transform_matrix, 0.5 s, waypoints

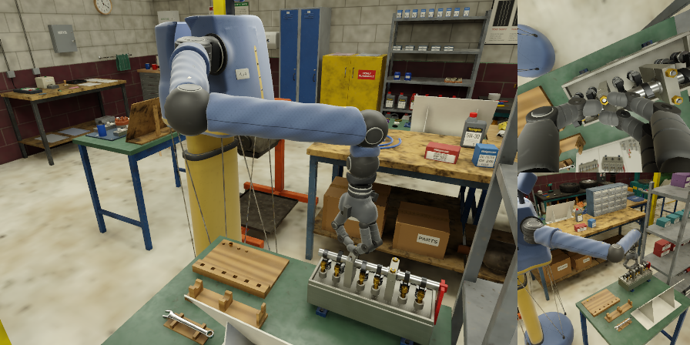R 823 -339 177, 0 1 -100, 97 -25 0, 0, tips 0 -14 159, 15 14 161, -15 3 157. Camera 1124 -1098 763, -59 70 -41, 77 64 -2
matrix: 0.250 0.968 -0.001 0.823 0.968 -0.250 0.007 -0.339 0.007 -0.003 -1.000 0.177; gripper: 0.000; thumb: 0.000 -0.014 0.159; index: 0.015 0.014 0.161; middle: -0.015 0.003 0.157

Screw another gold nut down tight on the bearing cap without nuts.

matrix: 0.637 0.771 0.000 0.820 0.771 -0.637 0.008 -0.338 0.007 -0.005 -1.000 0.176; gripper: 0.011; thumb: 0.000 -0.019 0.159; index: 0.015 0.019 0.161; middle: -0.015 0.012 0.158
